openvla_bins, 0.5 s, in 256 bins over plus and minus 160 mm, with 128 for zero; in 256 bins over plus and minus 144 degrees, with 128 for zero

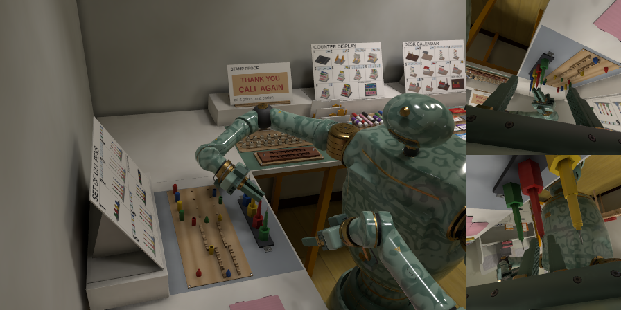R 85 133 1257, 79 60 -6, 41 -46 79, 15. L 229 214 1015, -37 26 89, -88 22 -43, 80. Base. Camera 901, 5 -85 -53

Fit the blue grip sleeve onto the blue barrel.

128 105 115 129 129 129 34 128 128 128 128 128 128 185 128 128 128
